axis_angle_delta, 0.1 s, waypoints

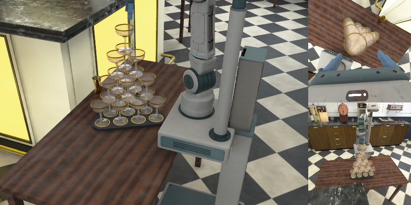R 429 -98 546, 9 5 -99, 49 -87 0, 106. Base. Camera -194 1251 1015, 29 -79 -54, -94 -35 1

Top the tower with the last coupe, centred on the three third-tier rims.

position: -1.2 -2.2 1.5; rotation: 0.22 -0.36 0.91 9.7
base: 0.0 0.0 0.0
